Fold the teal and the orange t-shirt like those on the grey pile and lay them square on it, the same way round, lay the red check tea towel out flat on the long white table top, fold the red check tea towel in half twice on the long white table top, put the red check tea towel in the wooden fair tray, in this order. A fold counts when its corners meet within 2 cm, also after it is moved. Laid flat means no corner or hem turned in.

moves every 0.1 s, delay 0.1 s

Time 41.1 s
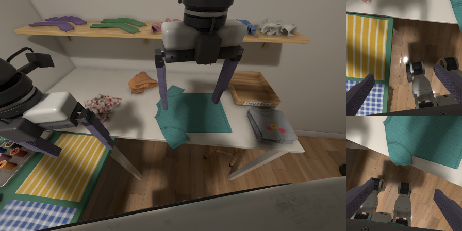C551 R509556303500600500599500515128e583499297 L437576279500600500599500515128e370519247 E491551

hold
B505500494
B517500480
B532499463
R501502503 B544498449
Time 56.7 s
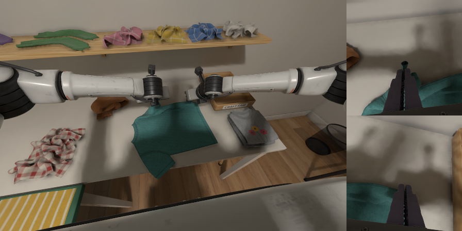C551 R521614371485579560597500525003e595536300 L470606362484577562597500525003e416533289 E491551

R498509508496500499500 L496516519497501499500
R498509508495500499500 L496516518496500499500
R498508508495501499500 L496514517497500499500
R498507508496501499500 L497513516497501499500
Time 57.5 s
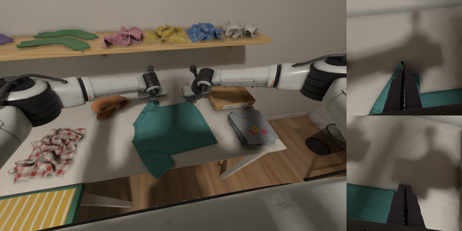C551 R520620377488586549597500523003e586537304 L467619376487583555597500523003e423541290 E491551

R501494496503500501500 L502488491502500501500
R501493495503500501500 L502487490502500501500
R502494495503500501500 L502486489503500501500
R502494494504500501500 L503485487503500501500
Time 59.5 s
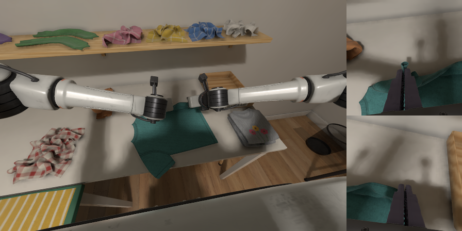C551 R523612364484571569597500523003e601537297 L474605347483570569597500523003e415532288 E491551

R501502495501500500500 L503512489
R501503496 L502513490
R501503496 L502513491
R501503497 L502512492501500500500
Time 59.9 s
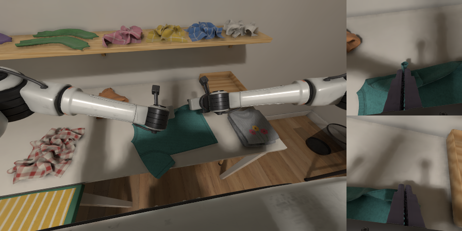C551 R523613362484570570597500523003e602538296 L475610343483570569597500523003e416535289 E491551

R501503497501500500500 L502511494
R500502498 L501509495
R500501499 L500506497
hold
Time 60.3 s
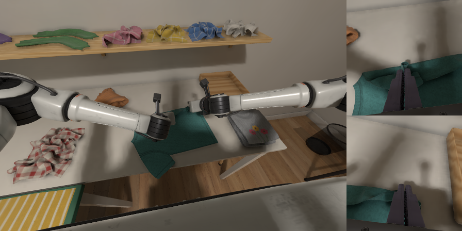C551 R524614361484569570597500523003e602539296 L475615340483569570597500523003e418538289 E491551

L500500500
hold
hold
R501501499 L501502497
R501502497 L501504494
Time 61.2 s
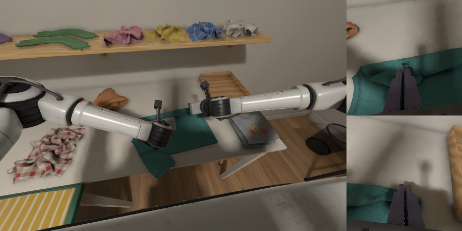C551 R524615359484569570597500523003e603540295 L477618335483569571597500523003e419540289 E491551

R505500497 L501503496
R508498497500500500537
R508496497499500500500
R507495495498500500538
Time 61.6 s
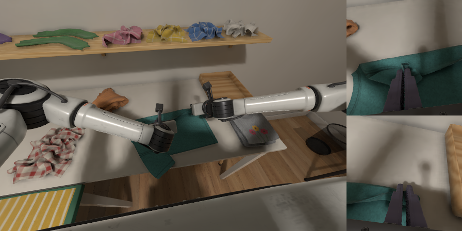C551 R526615358484569570597500523017e604540294 L477619334483568571597500523003e420542289 E491551

R505493492497500500500
R505490491495500499500
R505485491492500498500
R504482491490500497500
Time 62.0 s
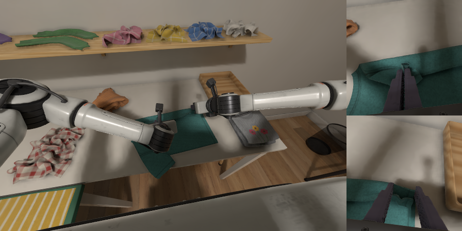C551 R529611354484574566597500523045e607537291 L477619334483568571597500523003e420542289 E491551

R503480490488500497500
R503481490488500497500
R501488494492500498500
R500496498
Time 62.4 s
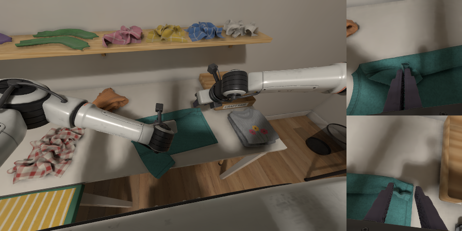C551 R530603351487584553597500523045e608529291 L477619334483568571597500523003e420542289 E491551

hold
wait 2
L498500498500500500511
L497500495500500500526
L495501494
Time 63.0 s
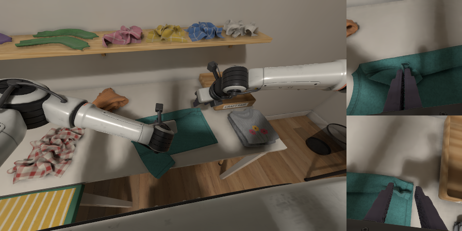C551 R530603350488585552597500523045e608528291 L477619334483568571597500523003e420542289 E491551

L495502493500500500531
L496502491499500500500
L498502489498500499500
L501501485497500499500
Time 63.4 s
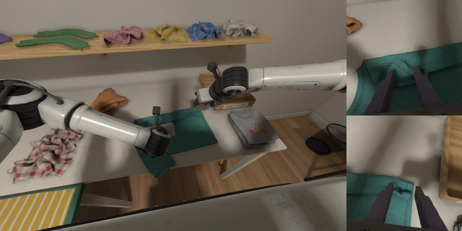C551 R530603350488585552597500523045e608528291 L475619330483569571597500523040e418542289 E491551

L503500482495500499500
L504496481494500499500
L503492483492500498500
L498489489490500498500
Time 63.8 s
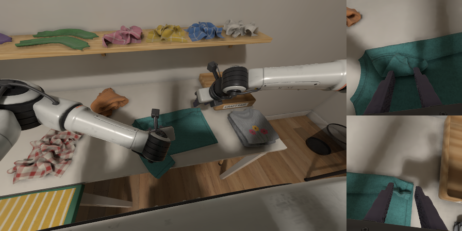C551 R530603350488585552597500523045e608528291 L476619323484573566597500523040e417541288 E491551

L493485494490500498500
L488481496488500497500
L486478496485500497500
L484475497484500496500
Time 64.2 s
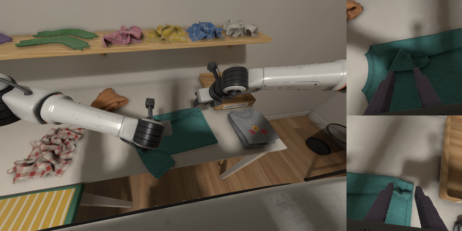C551 R530603350488585552597500523045e608528291 L473612319487583554597500523040e410535286 E491551

L484473496484500496500
L484474495484500496500
L485476496484500497500
L488480496486500497500
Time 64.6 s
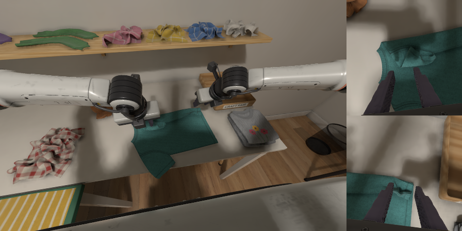C551 R530603350488585552597500523045e608528291 L466601318493594532597500523040e398527280 E491551

L491484497490500498500
L494491498494499499500
L498497499
L500500500500500500500
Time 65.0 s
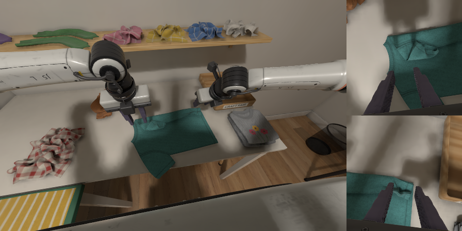C551 R530603350488585552597500523045e608528291 L462594316496599517597500523040e395525278 E491551

hold
R500500499 L500501499
R502500495499503501500 L502502496500497500500
R504501491498506501500 L504502492500493500500
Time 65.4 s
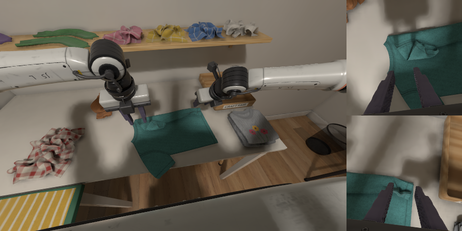C551 R530603350488585552597500523045e608528291 L462594316496599517597500523040e395525278 E491551

R505501488497508502500 L506503488499492500500
R505501487497509502497e499497500 L507503487499491499500
R505501486497510502500 L507504486499490499500
R506502485496511502500 L508504486499489499503
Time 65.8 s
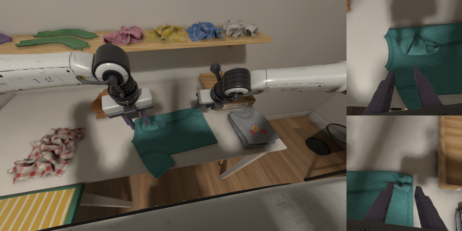C551 R532603345491586550599503512045e608528291 L464595312495599515594499534040e396525279 E491551

R507503484495512502500 L509504484499488499500
R506502484496512502500 L509504484499488499500
R506502483496512503500 L508505483499487498500
R507503482495513503500 L508506483499486498500
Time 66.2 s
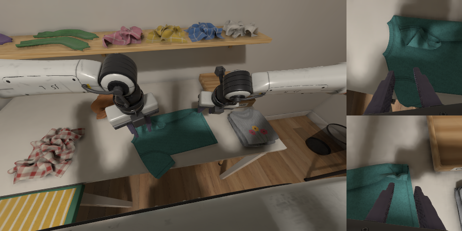C551 R535604338497589546600507495042e608528290 L468597305494599513587499550042e399526280 E491551

R507504482494514503500 L509506483499486499500
R507504483495515503497 L509506483498485499500
R507504483495515503500 L509506483498484498500
R506504482494515503500 L509507482499484498503
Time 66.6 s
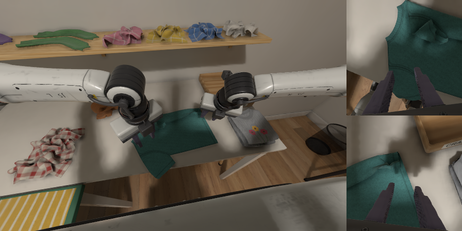C551 R538606331501592539596510473042e609529290 L472600298493599510573498568043e402527282 E491551

R506505483494516503500 L509508483499484498500
R507505484494516503500 L509508484498484498504
R506505484494516504500 L508508484498483498500
R505506485494517504497e502500498 L507508485498483498500
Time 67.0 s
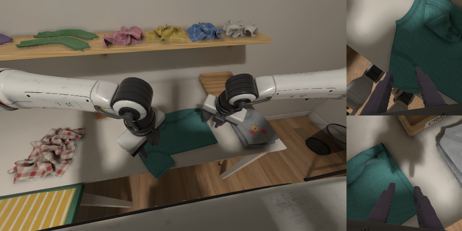C551 R541608323505595530586511450039e610530289 L476603290494600507555498584047e405530284 E491551

R505506486494517503500 L507508486499483498500
R505506487494517503500 L506509486499483499500
R505506488494517504500 L506509487498482499500
R504507489494517504500 L506509489498482498503
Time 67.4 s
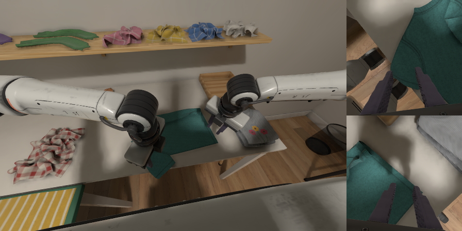C551 R543610317506598520569510429036e611531288 L479607284495600503531498595047e407533285 E491551

R503507490494516503500 L505509490499483498500
R503507491494516503497 L504509490499483498504
R503507493495517504500 L504509491498483498500
R502507494495516504496 L504509493498483498500
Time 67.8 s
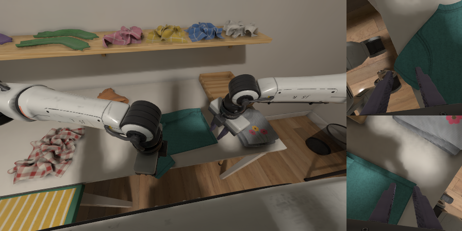C551 R545613313505599510549506413036e613533287 L481611279497600500505500600051e408537286 E491551

R501506495494516503500 L503509495499484498500
R501506496495515503500 L502509495499485499500
R501507497497509502500 L501509496499491499500
R501507498499503501500 L502509496500497499500
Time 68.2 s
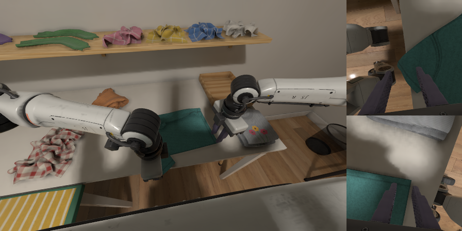C551 R545616310501600501526501403032e614535285 L482615276500600498480502598051e408541285 E491551

R500508498 L501509496500499500500
R500508499500500500500 L501509497
R500507499 L501508498
R500507499 L500508498
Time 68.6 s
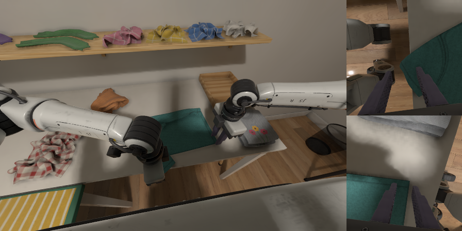C551 R545620310500600500523500403032e615536285 L483619275501600497477503597051e408543285 E491551

R500508499e500498501 L500508498
R500507499e499499501 L500508498e500502500
R500506500 L500507499e500501500
R500506500 L500506500e500501500
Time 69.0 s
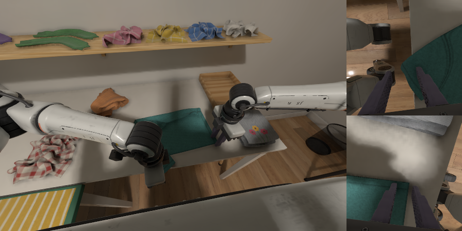C551 R545622309500600500523500403032e614536285 L483622274501600497477503597051e409545285 E491551

R500506499 L500506499
R500505499 L500505499
L500503500
hold
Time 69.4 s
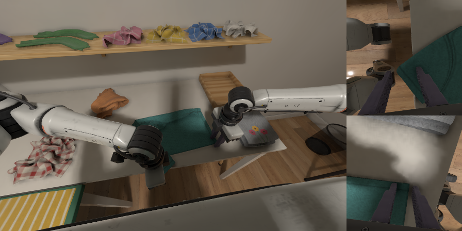C551 R545625309500600501523501403032e614537285 L483625274501600498477502597051e409546285 E491551

hold
R500502501499500500494 L499502502
R500502502499500500489 L498502504
R500502503 L498502507
R500503503499500500489 L498502508500500500500
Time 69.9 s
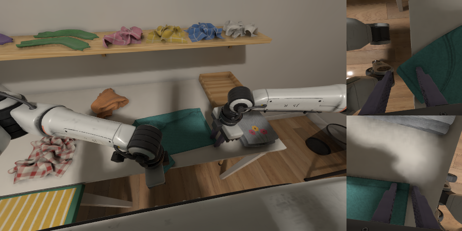C551 R545625310500600501523501403027e614537286 L483625275501600498477502597050e408546285 E491551

R500502503 L498502509
R500502502500500500493 L497502510
R499503503500500500500 L497502511
R500502503499500500497 L497502511
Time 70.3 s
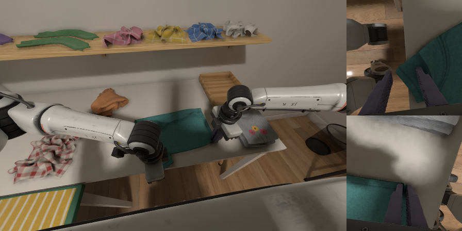C551 R545625311500600501523501403008e613537286 L482625278501600498477502597050e407545285 E491551

R500502504 L497502511500500500500
R500503503 L497502511
R500503503 L497502510
L498502509
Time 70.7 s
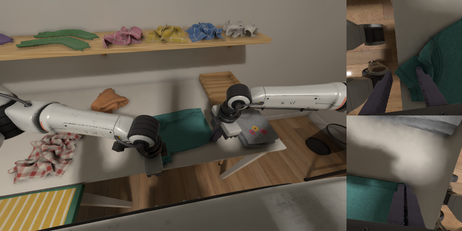C551 R545625312500600500523500403003e613537287 L481625282501600499477502597051e406545284 E491551

L498502508501500501500
L498502506
L499502504
hold
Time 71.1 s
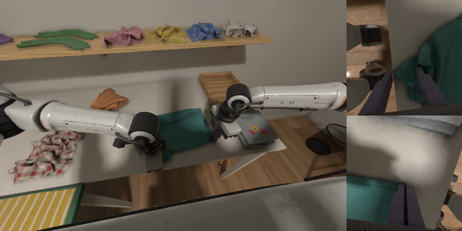C551 R545625312500600500523500403003e613537287 L480625285500600500477500597051e406544284 E491551

hold
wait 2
L499502502500500500495
L498502504500500500488
L498502504
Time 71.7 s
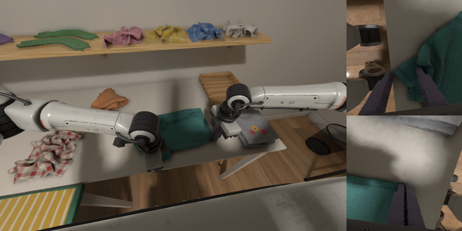C551 R545625312500600500523500403003e613537287 L480625286500600500477500597051e406544284 E491551

L498502504500499500482
L499502503
L499502504499500500490
L499502505499500500490
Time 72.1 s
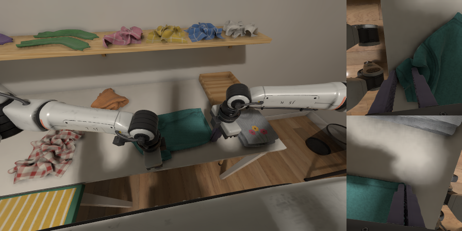C551 R545625312500600500523500403003e613537287 L480625288500600501477499597024e406544284 E491551

L499502503499500500495
L499502504
L499502504500500500493
L498502505
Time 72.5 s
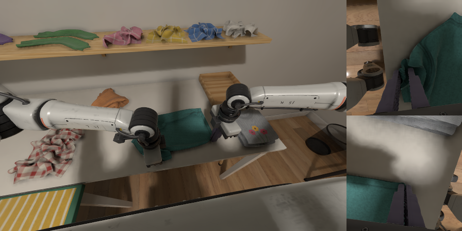C551 R545625312500600500523500403003e613537287 L479625289500600500477500597012e406544284 E491551

L498502504499500500496
L498502504
L499502504
L499502504
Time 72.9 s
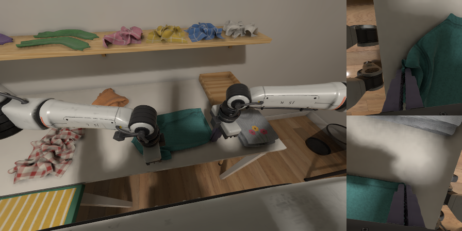C551 R545625312500600500523500403003e613537287 L479625291500600500477501597006e405544284 E491551

hold
hold
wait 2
R500501501 L499498502
R500500501499500499500 L499493503
